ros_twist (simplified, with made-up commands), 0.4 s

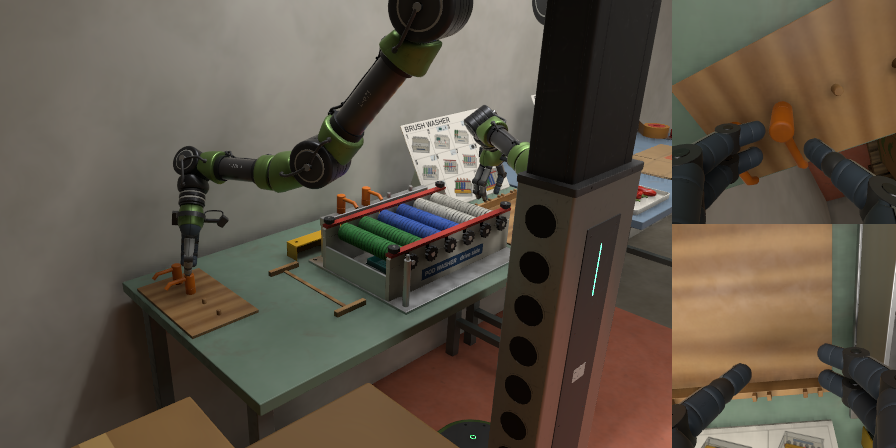R 363 -398 101, 0 0 -100, 0 100 0, 53, tips 0 -35 145, 12 35 147, -12 35 147. L 556 495 76, 7 12 -99, -87 50 0, 31, tips 0 25 145, 12 -23 147, -12 -24 146. Base. Camera -658 1058 719, 71 -59 -39, -64 -76 0

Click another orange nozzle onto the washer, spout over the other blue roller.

right_twist: {linear: {x: 0.000, y: 0.000, z: 0.000}, angular: {x: 0.00, y: 0.00, z: 0.00}}
right_gripper: {position: 0.053}
right_thumb: {thumb_x: 0.000, thumb_y: 0.000, thumb_z: 0.000}
right_index: {index_x: 0.000, index_y: 0.000, index_z: 0.000}
right_middle: {middle_x: 0.000, middle_y: 0.000, middle_z: 0.000}
left_twist: {linear: {x: 0.000, y: -0.001, z: -0.064}, angular: {x: -0.02, y: 0.01, z: 0.00}}
left_gripper: {position: 0.032}
left_thumb: {thumb_x: 0.000, thumb_y: 0.000, thumb_z: 0.000}
left_index: {index_x: 0.000, index_y: 0.000, index_z: 0.000}
left_middle: {middle_x: 0.000, middle_y: 0.000, middle_z: 0.000}
cmd_vel: {linear: {x: 0.000, y: 0.000}, angular: {z: 0.000}}
